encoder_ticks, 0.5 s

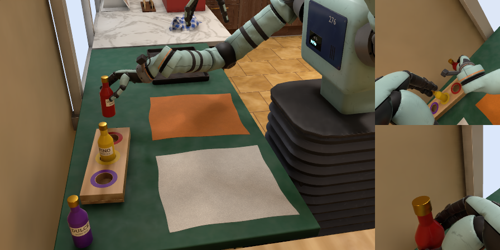R joints 47 20 -30 84 11 -78 143, 683 -121 128, 69 44 -58, 55 -84 0, 34, tips 12 15 105, 18 62 105, 3 62 105. L joints 144 36 -97 109 121 -85 125, 402 -57 353, 0 0 -100, -100 0 0, 81, tips 13 10 103, 18 -89 104, 3 -89 105. Torso joints 245. Base. Camera 596 790 604, -14 -82 -55, -99 17 0
2588,2270,1712,3004,2174,1157,3673,34,12,15,105,18,62,105,3,62,105,3688,2460,946,3286,3429,1084,3475,81,13,10,103,18,-89,104,3,-89,105,245,0,0,2048

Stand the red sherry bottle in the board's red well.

2639,2191,1642,2911,2136,1213,3682,19,14,27,103,17,54,104,3,58,104,3688,2460,946,3286,3429,1084,3476,81,13,10,103,18,-89,104,3,-89,105,245,0,0,2048
